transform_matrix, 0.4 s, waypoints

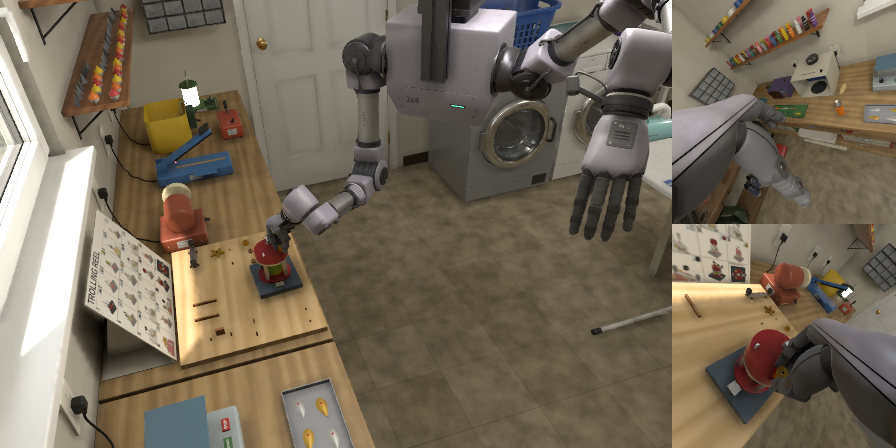R 377 -348 154, 0 0 -100, -34 -94 0, 13, tips 15 31 125, 22 60 125, 5 59 125, -12 43 56, -28 40 51. L 592 425 635, 0 0 -100, -100 0 0, 96, tips 15 12 123, 26 -105 124, 5 -106 125, -16 -106 122, -40 -102 103. Base. Camera 1357 447 1127, -69 -42 -59, -48 88 -7
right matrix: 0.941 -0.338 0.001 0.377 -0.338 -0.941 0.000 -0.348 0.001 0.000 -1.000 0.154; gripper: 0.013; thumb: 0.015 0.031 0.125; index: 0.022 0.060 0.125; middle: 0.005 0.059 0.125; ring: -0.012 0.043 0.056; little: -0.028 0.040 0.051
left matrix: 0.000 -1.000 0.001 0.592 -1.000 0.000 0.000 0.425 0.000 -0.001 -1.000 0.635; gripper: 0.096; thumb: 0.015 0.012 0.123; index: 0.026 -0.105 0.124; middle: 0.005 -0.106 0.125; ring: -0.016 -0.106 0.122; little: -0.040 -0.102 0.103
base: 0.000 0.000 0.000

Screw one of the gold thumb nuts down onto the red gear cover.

right matrix: 0.995 -0.105 -0.001 0.377 -0.105 -0.995 0.004 -0.349 -0.002 -0.004 -1.000 0.154; gripper: 0.016; thumb: 0.015 0.030 0.125; index: 0.022 0.061 0.125; middle: 0.005 0.060 0.125; little: -0.027 0.039 0.051
left matrix: 0.000 -1.000 0.000 0.592 -1.000 0.000 0.000 0.425 0.000 0.000 -1.000 0.635
